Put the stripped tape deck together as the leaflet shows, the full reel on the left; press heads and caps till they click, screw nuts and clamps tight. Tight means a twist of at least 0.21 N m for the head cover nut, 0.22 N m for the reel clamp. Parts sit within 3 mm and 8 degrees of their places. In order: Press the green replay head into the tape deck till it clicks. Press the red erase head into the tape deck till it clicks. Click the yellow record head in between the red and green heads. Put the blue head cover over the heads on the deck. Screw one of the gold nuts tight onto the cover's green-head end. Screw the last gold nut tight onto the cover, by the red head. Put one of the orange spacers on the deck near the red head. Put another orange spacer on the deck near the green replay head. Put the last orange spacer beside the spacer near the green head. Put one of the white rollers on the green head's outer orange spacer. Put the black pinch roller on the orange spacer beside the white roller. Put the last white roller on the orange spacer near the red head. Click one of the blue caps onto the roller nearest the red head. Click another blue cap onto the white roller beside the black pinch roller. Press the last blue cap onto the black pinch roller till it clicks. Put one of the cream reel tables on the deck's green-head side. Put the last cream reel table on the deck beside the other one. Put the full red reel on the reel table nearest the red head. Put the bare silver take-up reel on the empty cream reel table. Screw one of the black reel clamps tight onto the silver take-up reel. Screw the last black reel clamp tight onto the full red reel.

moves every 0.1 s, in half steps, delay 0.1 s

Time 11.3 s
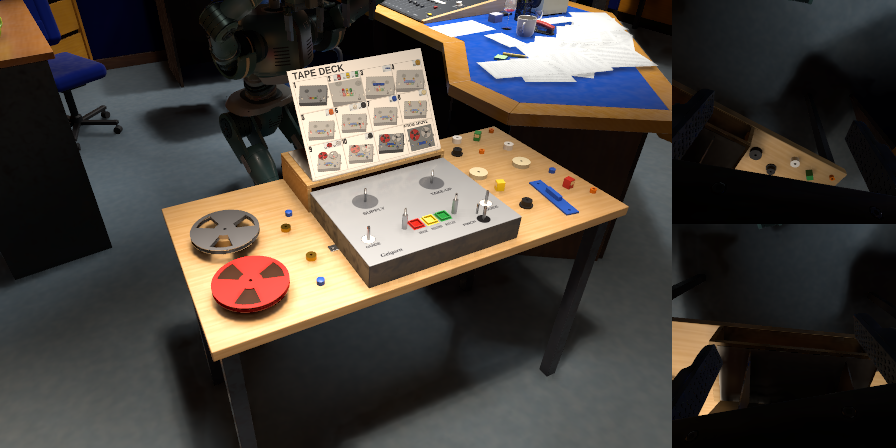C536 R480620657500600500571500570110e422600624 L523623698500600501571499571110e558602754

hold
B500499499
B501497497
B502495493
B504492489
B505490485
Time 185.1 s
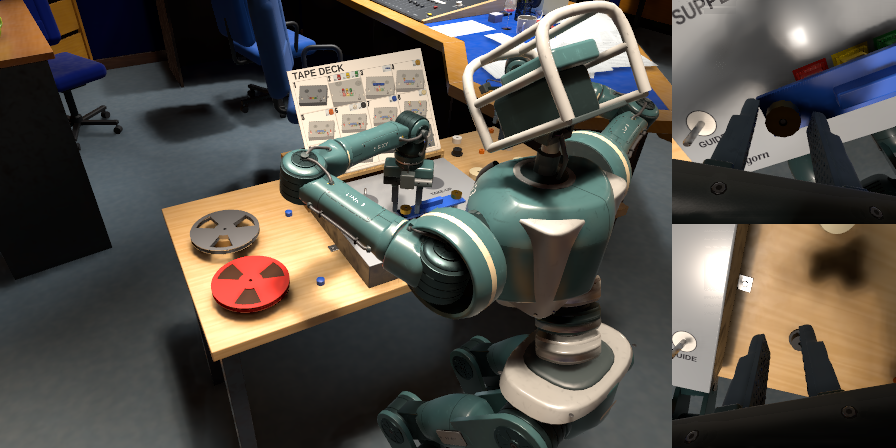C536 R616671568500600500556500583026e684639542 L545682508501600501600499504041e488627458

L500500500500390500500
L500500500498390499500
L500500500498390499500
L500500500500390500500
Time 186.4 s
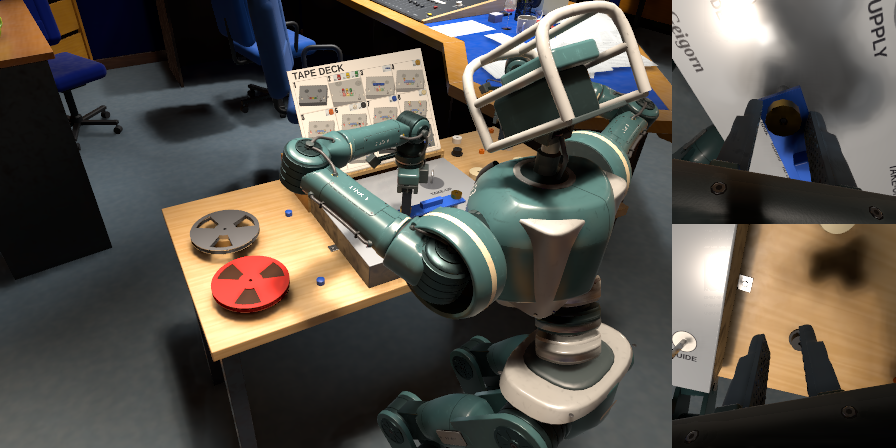C536 R616671568500600500556500583026e684639542 L545682508501600501513499599027e489621457

hold
hold
L500500500500524500500
L500500500500566500500
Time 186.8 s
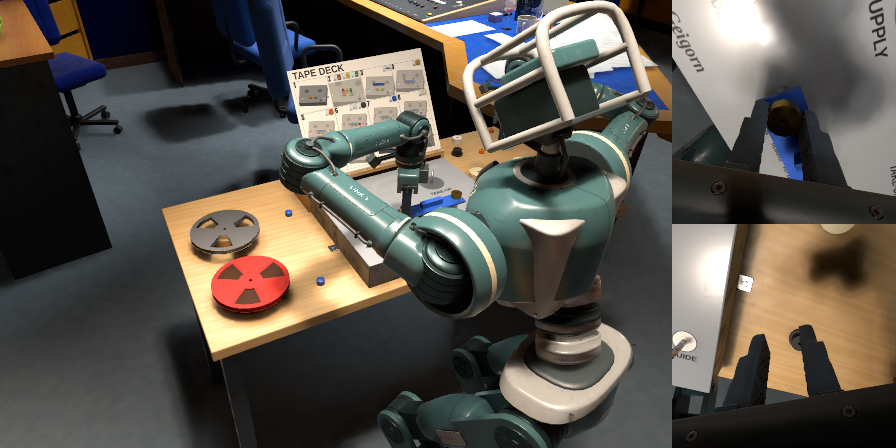C536 R616671568500600500556500583026e684639542 L545682508501600501515499599026e489621457

L500500500500598500500e497510501
L500500500500608500500
L502500501500610500500
L502500501500610500500
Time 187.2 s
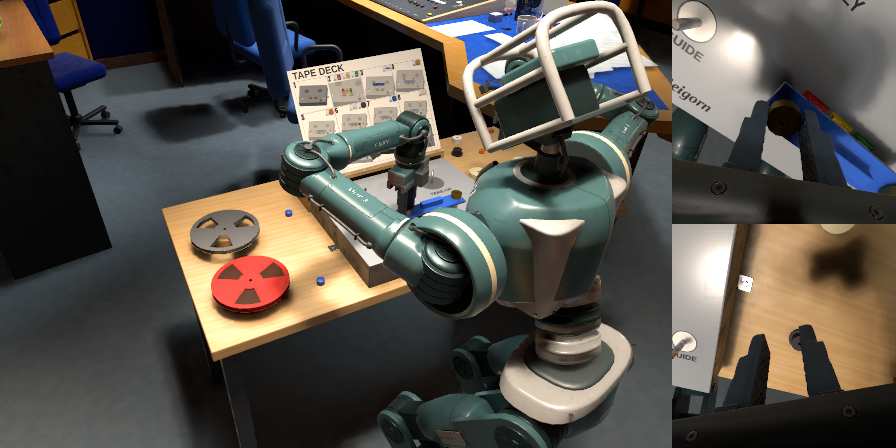C536 R616671568500600500556500583026e684639542 L545682507501600500575499566026e489624457

L501500503500608500500
L502500501500608500500
L502500501500610500500
L502500501500610500500
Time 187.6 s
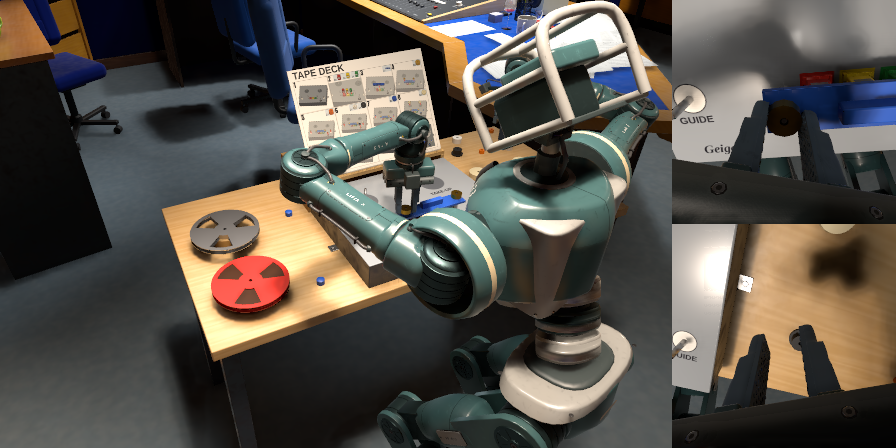C536 R616671568500600500556500583026e684639542 L544682507501600500600499493026e488628458

L502500501501610498500
L502500501501610498500
L502500501501610498500
L502500501501610498500e501508503
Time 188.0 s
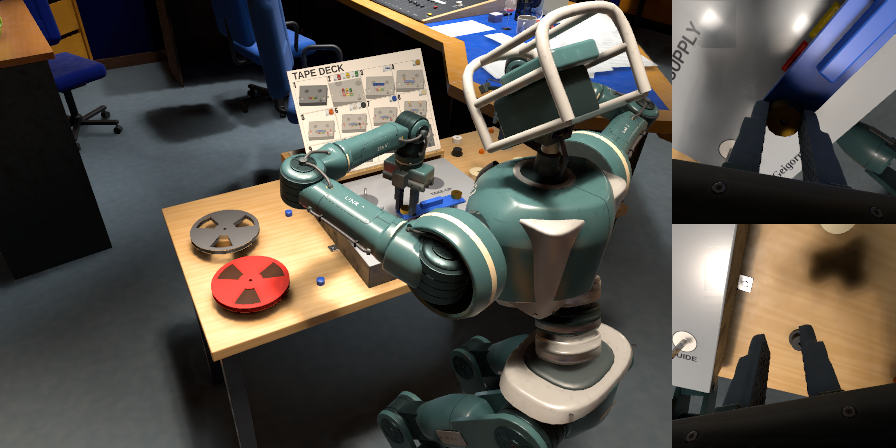C536 R616671568500600500556500583026e684639542 L544682508501600500564500423026e488631458

L502500501500610500500
L502500501500610500500
L502500501501610498500
L502500501501610498500
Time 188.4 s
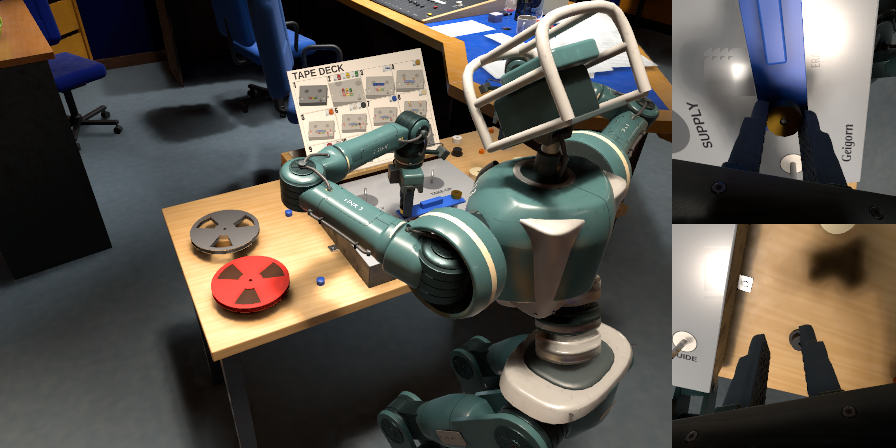C536 R616671568500600500556500583026e684639542 L544682508501600500491500400026e488633459

L502500501500610500500
L502500501500612500500
L502500501500612500500
L501500503500610500500
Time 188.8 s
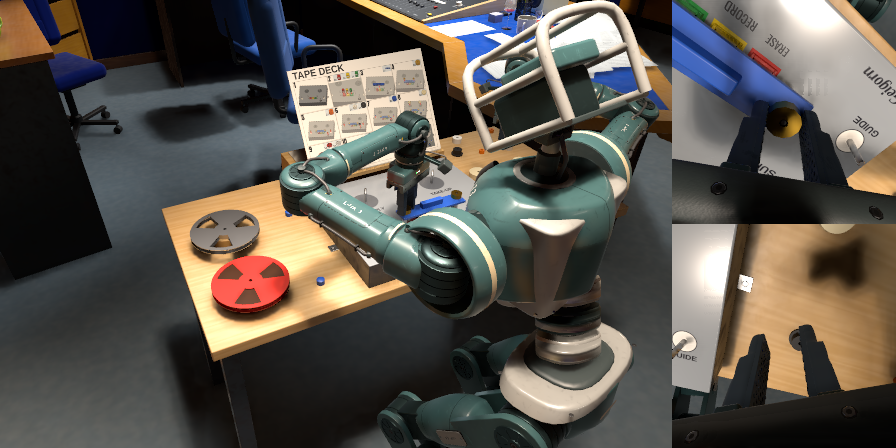C536 R616671568500600500556500583026e684639542 L545682507501600500422501437027e488636459

L501500503500588500500
L502500501500546500500
hold
hold
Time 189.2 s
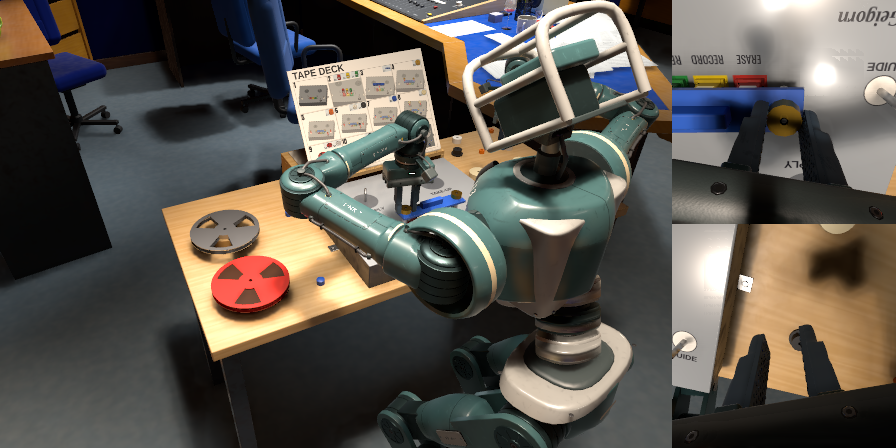C536 R616671568500600500556500583026e684639542 L544682508500600500402500481026e488637460

L503500499501502498515
hold
hold
hold
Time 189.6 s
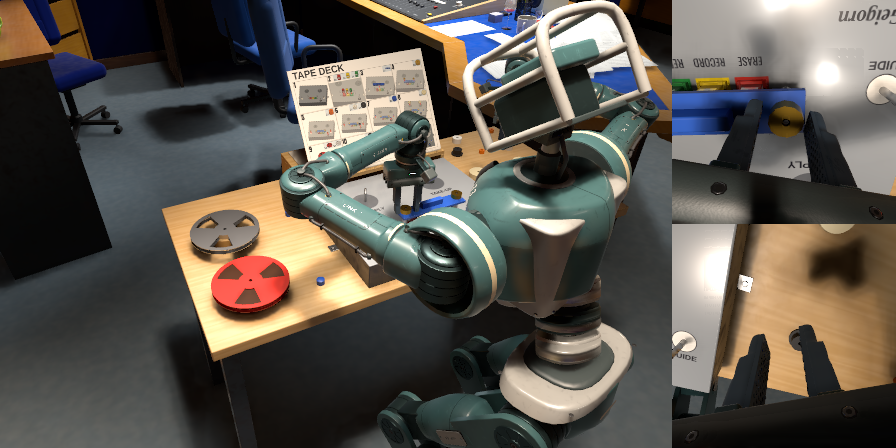C536 R616671568500600500556500583026e684639542 L545682508501600500402501482041e488637459

hold
hold
R514506502500502500510 L498484499
R532512501 L495470498
R557520504 L484464486499494502500
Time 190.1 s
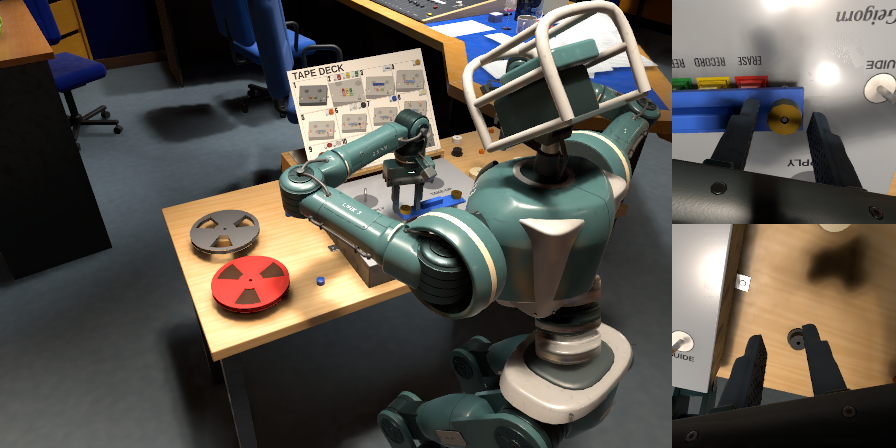C536 R620672568500600500557500582036e686640540 L544679507501600500402501482041e488635459

R576526506 L470468474499488502500
R590532505e554528439 L452478456502480501500e461484445
R594534505 L436490443500474500500
R596534506500502500500 L425496433500470500500
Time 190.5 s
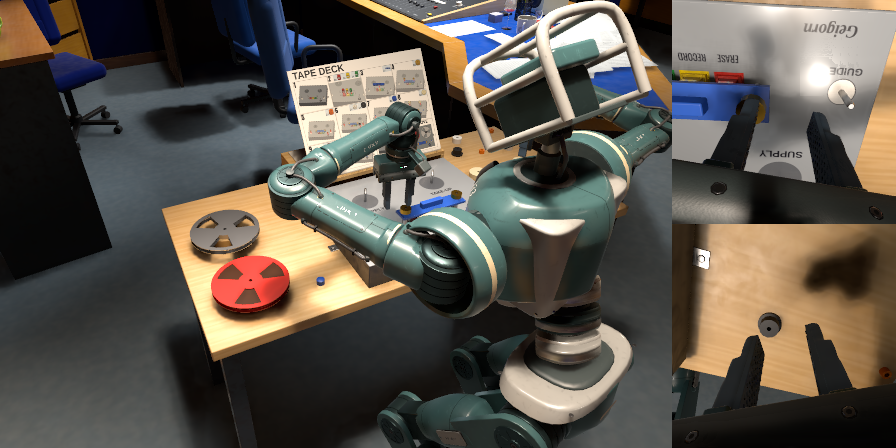C536 R637679570500600500557500582036e697645528 L535675499500600501405501469041e480632448

R598536506 L423496433500468500500
R598534506501502498500 L423496433498468499500
R596534506 L423496433498468499500
R596534506 L421496432499468502500
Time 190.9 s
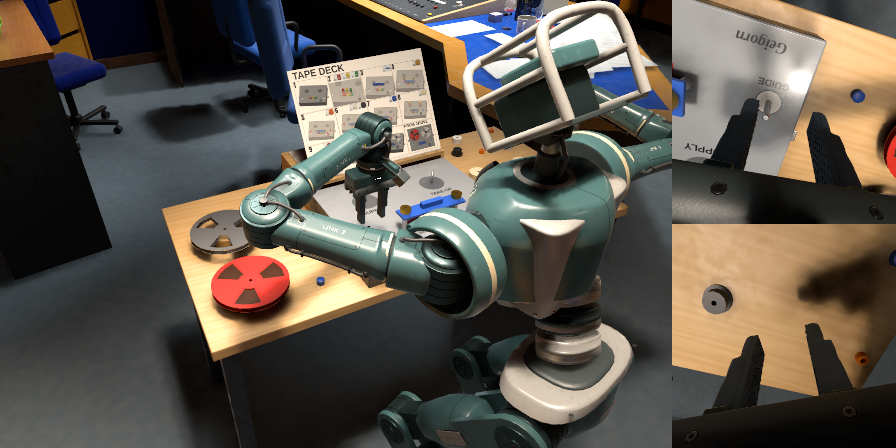C536 R658686571500600500558500581036e704648514 L518674485501600501415501447041e472634428

R598534506500502500500 L422496430499468502500
R598534506 L422496430498468499500e492500391
R596534506 L422498430498468499500
R587532506 L421496432500468500500
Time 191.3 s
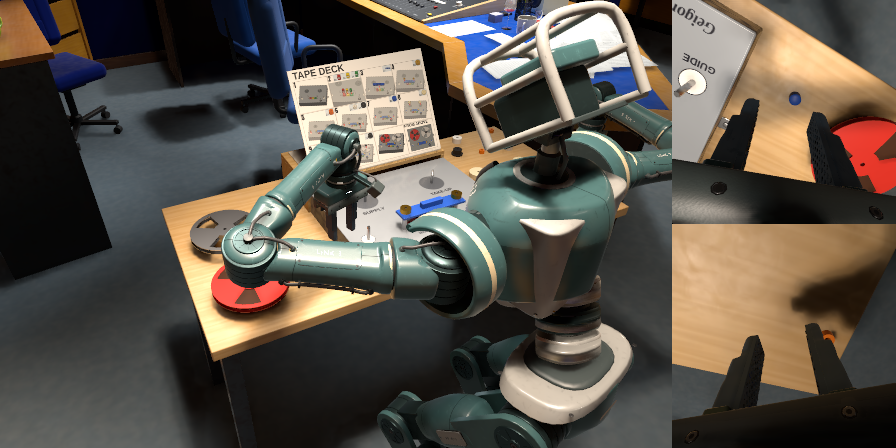C536 R679694572500600500559500581036e708649504 L502673470501600501430501429041e469635404

R576530506501502498500 L423496433499470502500
R551528503 L423496433499470502500
R528526501 L421496432500468500500
R510516502 L422496430498468499500
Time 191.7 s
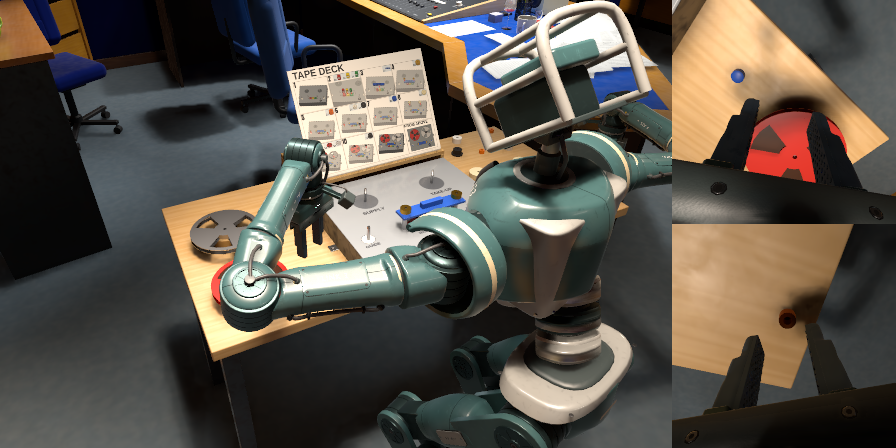C536 R690700573500600500559500580036e709649500 L485672455500600501448501415041e473638384

L423496433497468501500
L427496437499470502500
L434496442500474500500
L450498456500480500500
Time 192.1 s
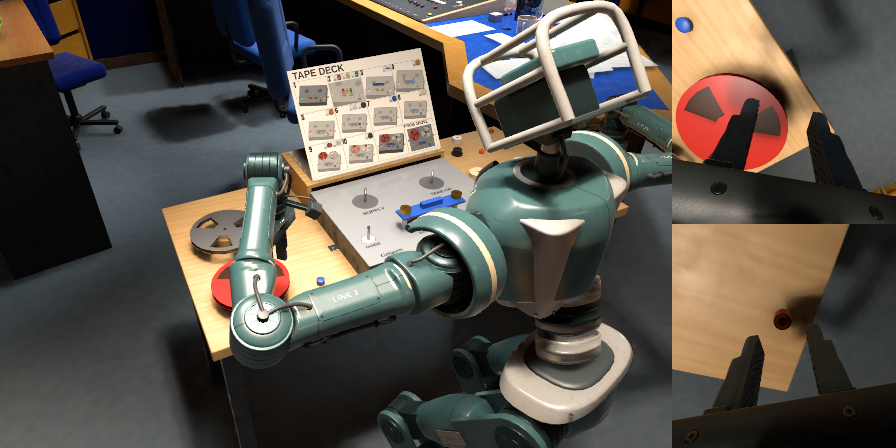C536 R691700573500600500559499580036e709649500 L470671442500600501468501405041e479640371

L467500470499486502500
L484500486
hold
L500500500
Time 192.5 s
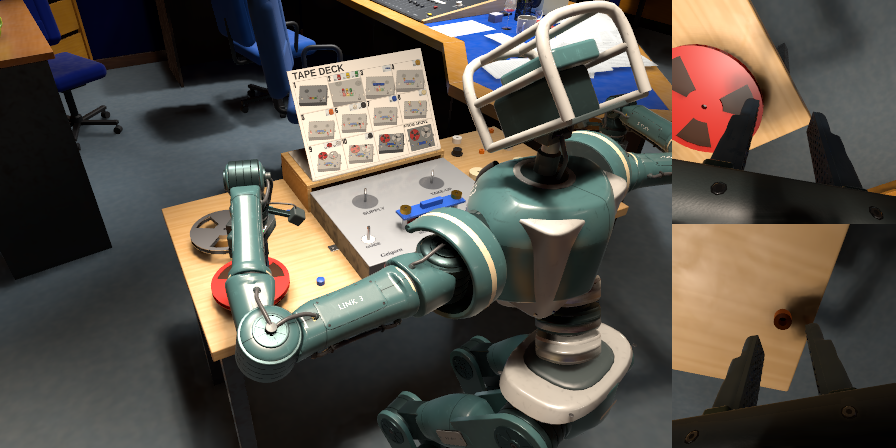C536 R691700573501600500559499580036e709649500 L465671438500600501474500404041e480640368

L500500500
R501502498
R499510497
R498522499
R500538500e499506502
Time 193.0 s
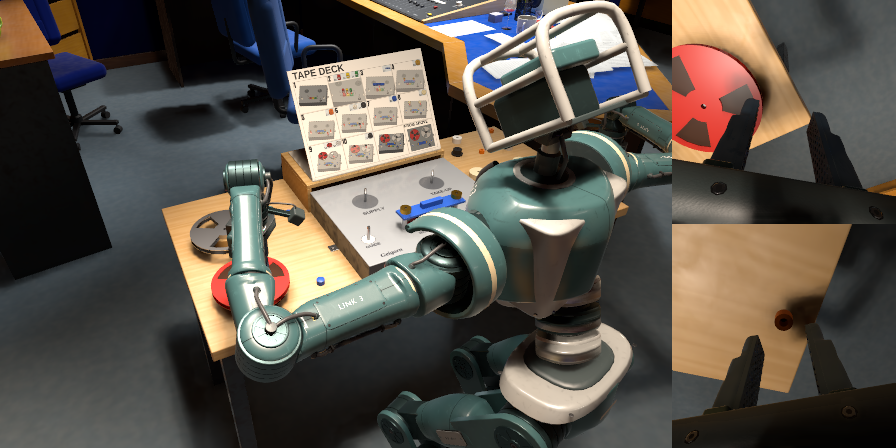C536 R690703573501600500559499580036e709649500 L465671438499600500473500404041e480640368

R500546500e499508502
R500542500e499506502
R500530500e499504502
R500514500
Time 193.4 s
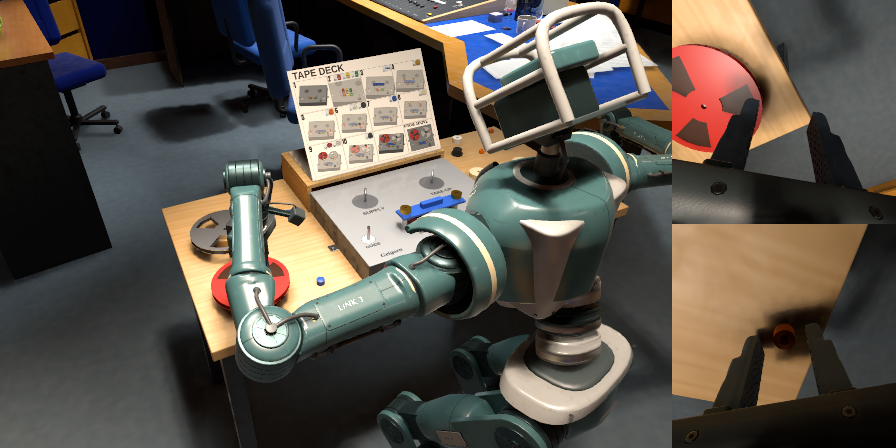C536 R690711573501600500559500580036e709650500 L465671438499600500473500404041e480640368

R500504500
hold
hold
R500500500500500500464
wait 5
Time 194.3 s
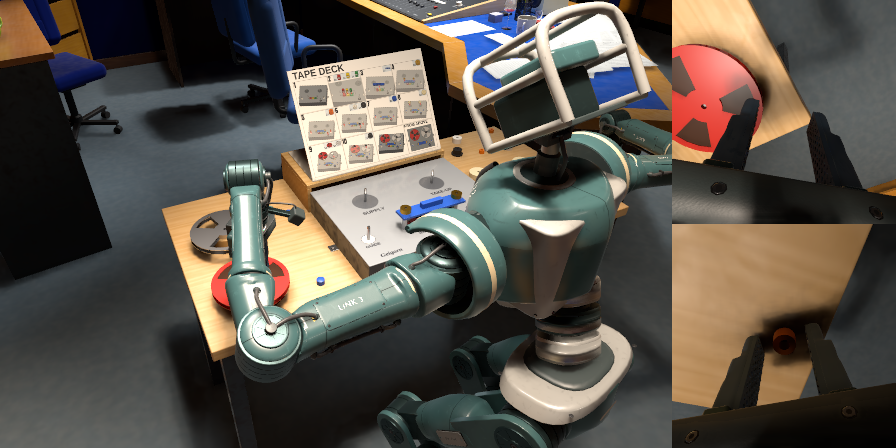C536 R690712573501600500559499580031e709650500 L465671438499600500473500404041e480640368

hold
hold
hold
hold
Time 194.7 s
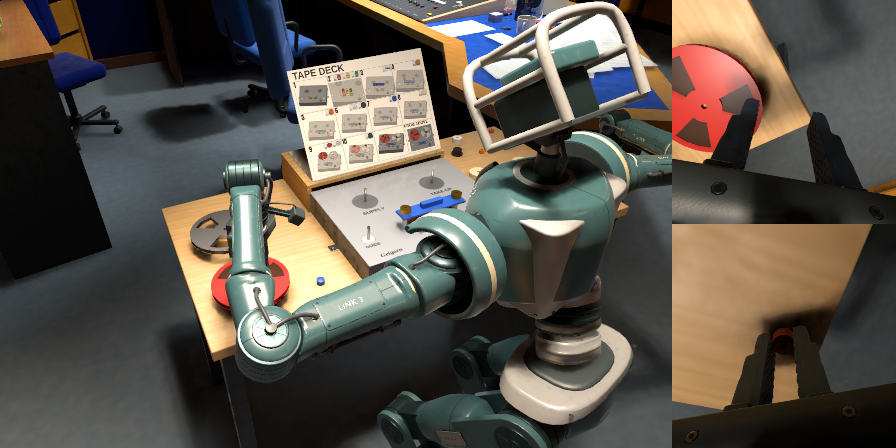C536 R690712573501600500559499580017e709650500 L465671438499600500473500404041e480640368

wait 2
R496484500
R488468497
R465464491
R439468484e498504504
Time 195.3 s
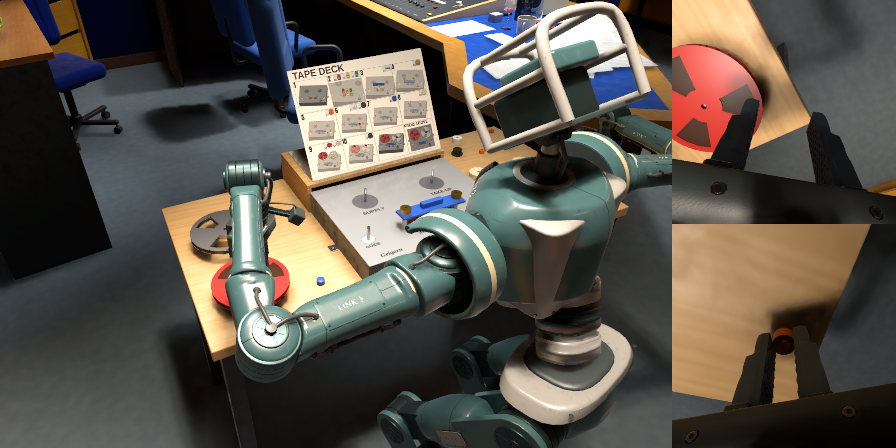C536 R687707572501600500559499580017e709649500 L465671438499600500473500404041e480640368

R418470479
R406472476
R400474473
R398472474e491498535
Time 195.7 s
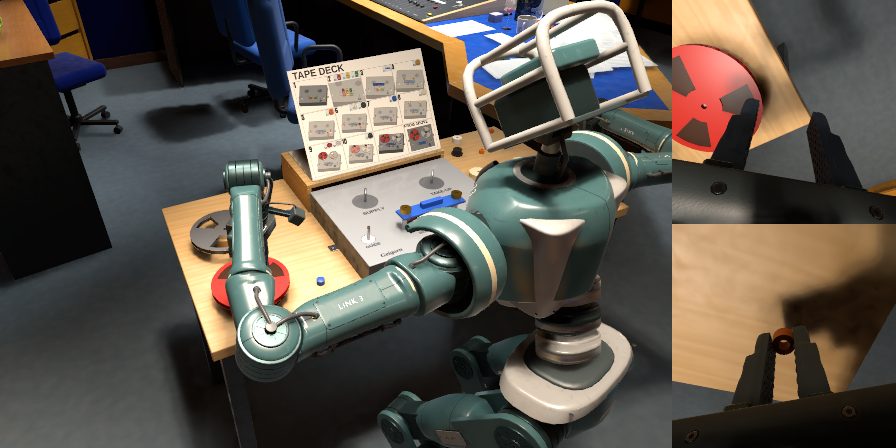C536 R668700567501600501559499580017e708649503 L465671438499600500473500404041e480640368

R399472472e488500541
R399472470e486498546
R400472469499502502500e480492555
R400472469e475488561
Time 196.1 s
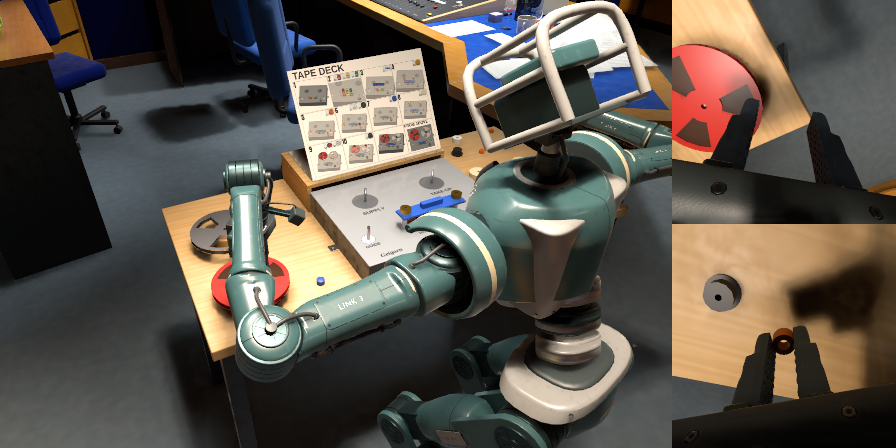C536 R647694561500600501560499580017e705648513 L465671438499600500473500404041e480640368

R401472467e465486570
R402472465
R404472466
R402472465
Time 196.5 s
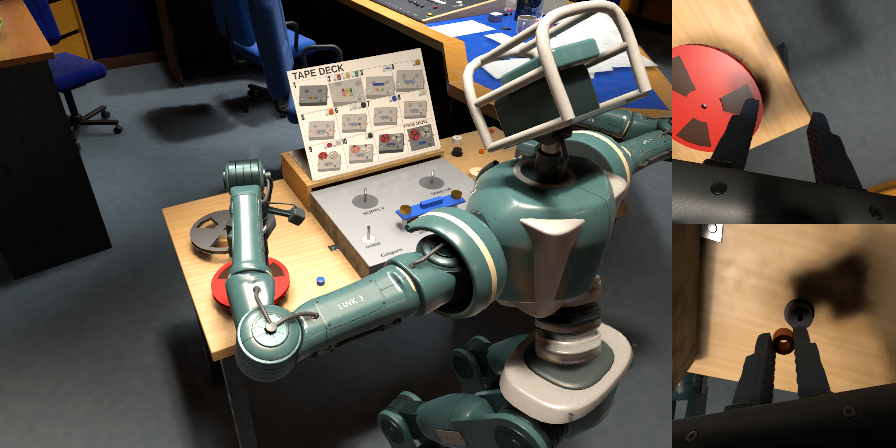C536 R626688554500600500560499580017e696644529 L465671438499600500473500404041e480640368

R403472461
R404472459
R405472458
R403472457
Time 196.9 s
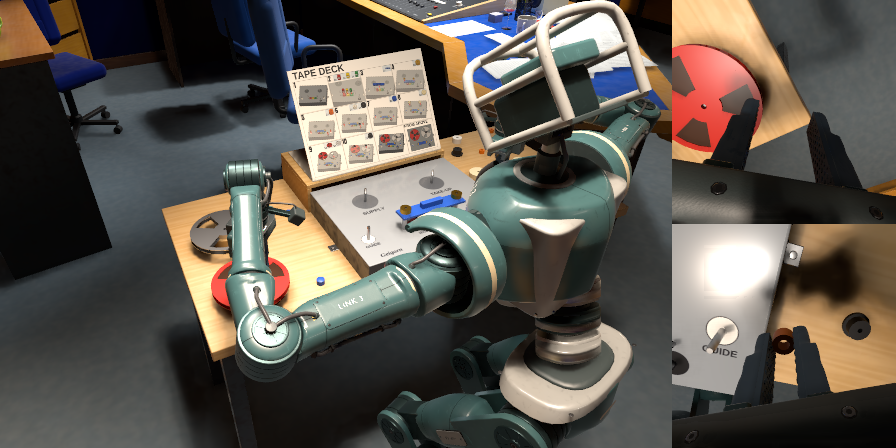C536 R605682545500600500560500580017e680638545 L465671438499600500473500404041e480640368

R402472459e397460559
R405472458500502500500e393454549
R406474456
R405478453
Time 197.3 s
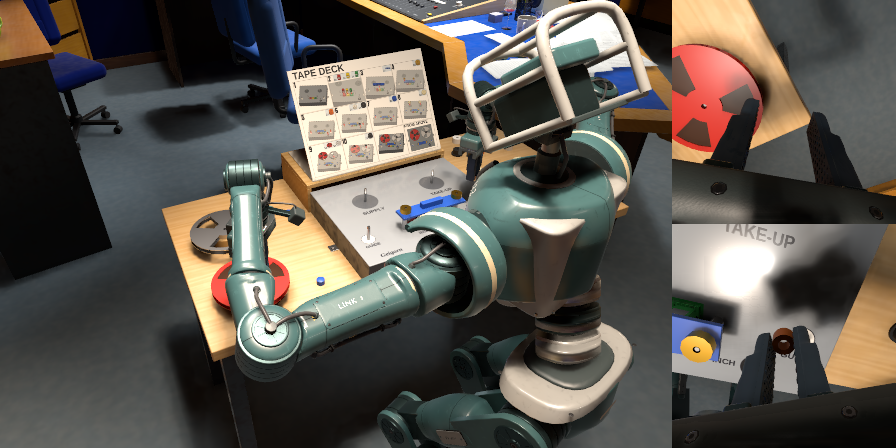C536 R585676536501600501561499579017e657629556 L465671438499600500473500404041e480640368

R405486453
R406494450
R405498447
R405500447e388478492
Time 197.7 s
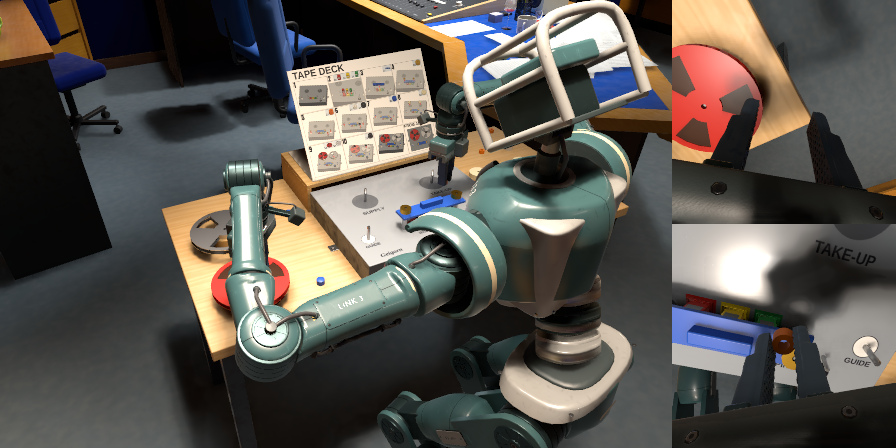C536 R565675525501600500561499579017e632625559 L465671438499600500473500404041e480640368

R408500446
R409500444
R407502443
R407502443
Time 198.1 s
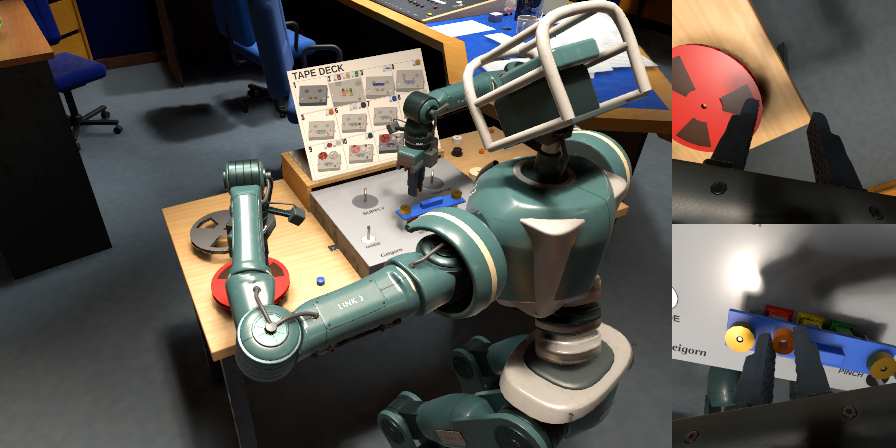C536 R545675513501600500561499579017e608621554 L465671438499600500473500404041e480640368

R411506440
R414512442501502503500
R422516448
R434520455
